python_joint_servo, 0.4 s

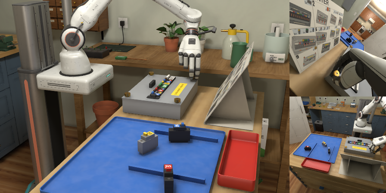R joints -28 36 88 -62 86 97, 637 159 96, -1 1 -100, 20 -98 -1, 18, tips 22 46 177, 34 85 177, 8 85 177, -14 58 82, -31 58 74. Torso joints 578. Base. Camera 953 -1416 599, -32 88 -36, 94 34 -2
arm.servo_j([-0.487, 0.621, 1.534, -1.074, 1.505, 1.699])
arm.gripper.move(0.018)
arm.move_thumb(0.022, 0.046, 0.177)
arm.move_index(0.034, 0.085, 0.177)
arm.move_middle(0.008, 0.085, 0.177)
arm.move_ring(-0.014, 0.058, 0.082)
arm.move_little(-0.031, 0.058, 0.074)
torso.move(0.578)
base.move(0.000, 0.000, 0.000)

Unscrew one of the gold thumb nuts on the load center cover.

arm.servo_j([-0.437, 0.380, 1.921, -1.141, 0.803, 1.495])
arm.gripper.move(0.003)
arm.move_thumb(0.022, 0.059, 0.173)
arm.move_index(0.033, 0.081, 0.176)
arm.move_middle(0.009, 0.082, 0.176)
arm.move_ring(-0.014, 0.059, 0.081)
arm.move_little(-0.030, 0.059, 0.073)
